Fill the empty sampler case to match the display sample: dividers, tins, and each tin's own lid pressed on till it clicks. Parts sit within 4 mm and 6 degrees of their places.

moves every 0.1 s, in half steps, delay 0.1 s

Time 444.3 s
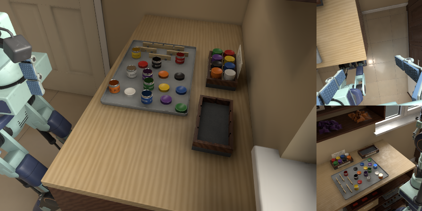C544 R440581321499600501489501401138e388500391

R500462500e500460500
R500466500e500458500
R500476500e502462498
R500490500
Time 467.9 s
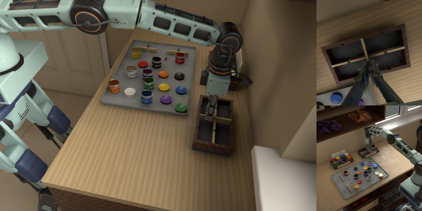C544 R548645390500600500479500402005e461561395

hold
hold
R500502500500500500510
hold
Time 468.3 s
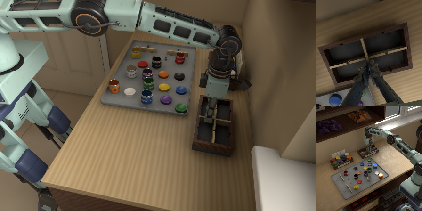C544 R548648390500600500479500402005e462562395

hold
hold
R500482502
R500452504
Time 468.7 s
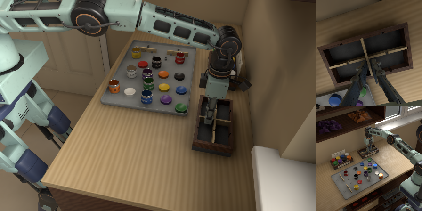C544 R548648390500600500479500402016e462562395

R495440527500500498510
R486454562
R477476592
R477494602500498500500e488452532
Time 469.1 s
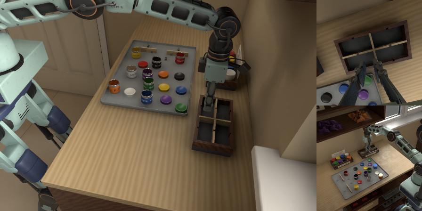C544 R546637399501600499479500402026e460551397

R477502606e490464533
R475502606
R475502608
R475504606
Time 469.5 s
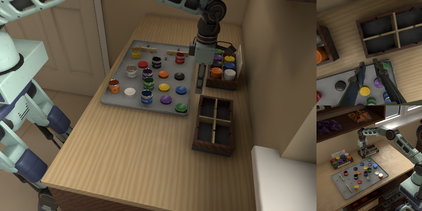C544 R541637422501600499480499402026e457542405

R477504606502498498500
R477502604
R477500606
R477504606
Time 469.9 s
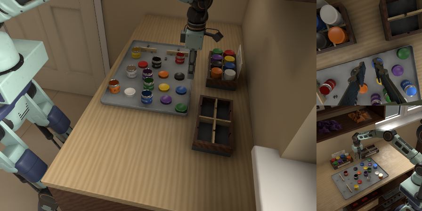C544 R535638444502600499480500402026e456539416

R475504606500498500500
R475504604
R477502604
R477502606
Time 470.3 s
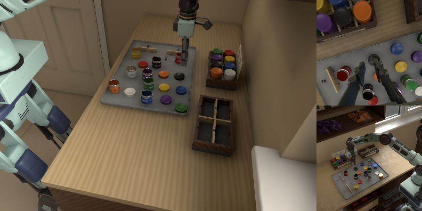C544 R530639467502600499481499402026e455540428

R475504608502500498500
R475504604
R475502606502498498500
R477502606
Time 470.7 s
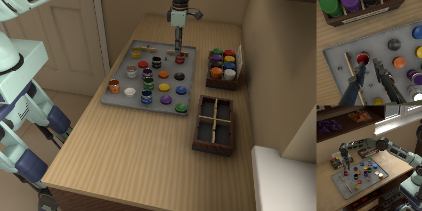C544 R526639487503600499481500402026e452545442

R481512587
R487526560
R494528531
hold
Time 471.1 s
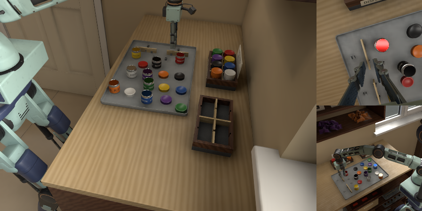C544 R521643506503600499482500402026e450555454

hold
hold
hold
R502530502500498500492
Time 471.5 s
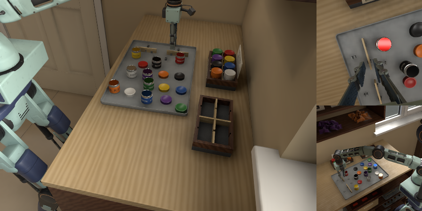C544 R521644507504600499482500402026e450557455

R504554500
R502550500
R502518500500500500482
R500504502
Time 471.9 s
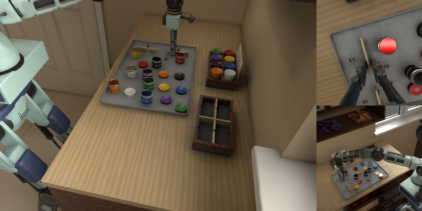C544 R522652507503600499483500402018e451562455

hold
R500504500
hold
hold
R500472498
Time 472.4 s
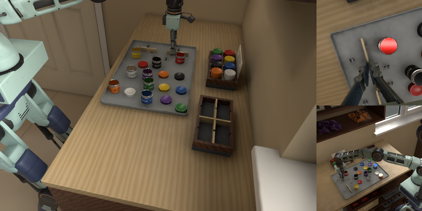C544 R522652507503600499483500402005e451563456

R500438498
R499406494
R500404484e495448478
R508430449
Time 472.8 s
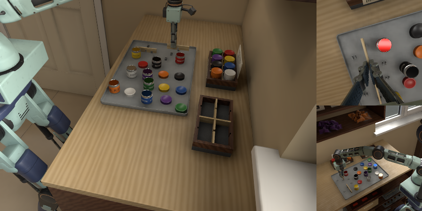C544 R522643507504600499483500401005e450556455

R513468412500502500500
R517496391
R515504391500502502500
R515508393
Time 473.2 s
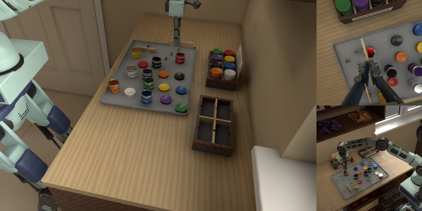C544 R524631490504600500482500402005e451541442

R516508389
R517508391
R519508391500502500500
R519508391
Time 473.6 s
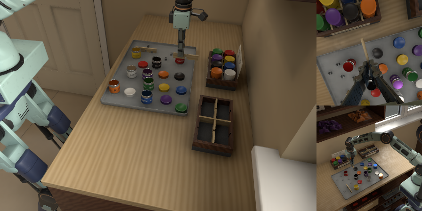C544 R528633467504600500482500402005e452534428

R516508389498502500500e504492439
R516506389
R517506391
R517508391
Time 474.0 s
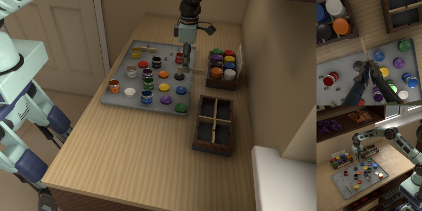C544 R531635443504600500480500402005e452532415

R521510393498502500500
R533508397
R549508405
R562510414500502500500
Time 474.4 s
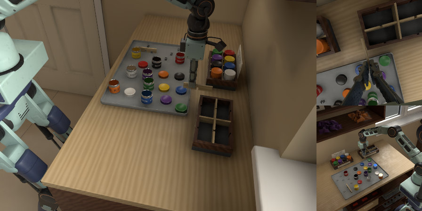C544 R535636423503600499479500402005e454534404

R569510425
R554512447
R531514472
R513510490
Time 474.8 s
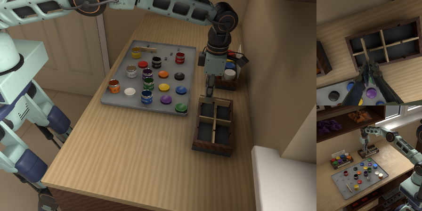C544 R549639404502600500479501402005e460553401

hold
hold
hold
hold
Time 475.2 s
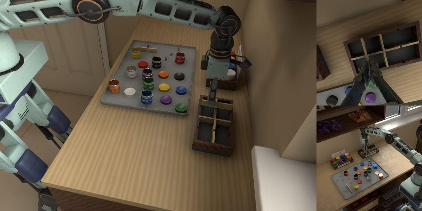C544 R551640403503600499479500402005e461556401

R500506500
R500510500
R500510500500500502500
hold
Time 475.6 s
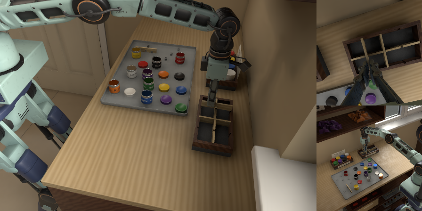C544 R551641403503600499479500402005e461556401

R500502498
R500500496
R500504500
R502506502
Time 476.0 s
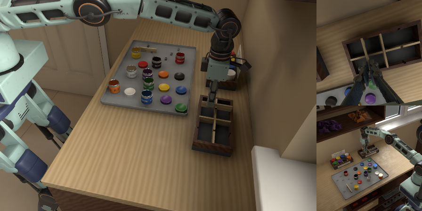C544 R551642403503600499479500402005e462558401

hold
R500500502
hold
hold
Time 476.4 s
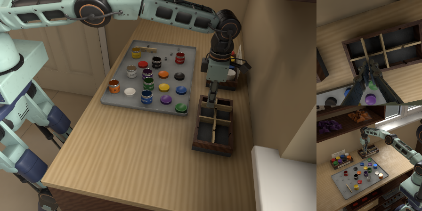C544 R551642403503600499479500402005e462559402

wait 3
R500500502
hold
hold
R500510502
R500518502
R500524502
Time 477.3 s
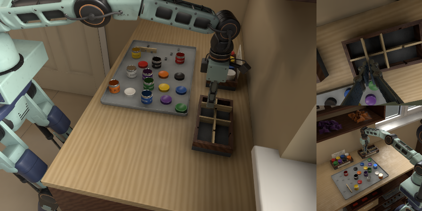C544 R551644403503600499478500402005e462559402

R500522502
R500516502
hold
hold
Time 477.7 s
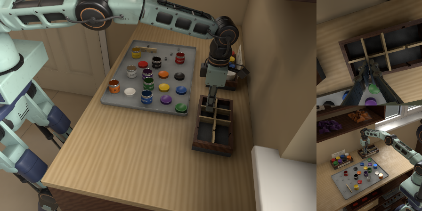C544 R551647403503600499479500402005e462561402

hold
R500500502500500500510
hold
hold
hold
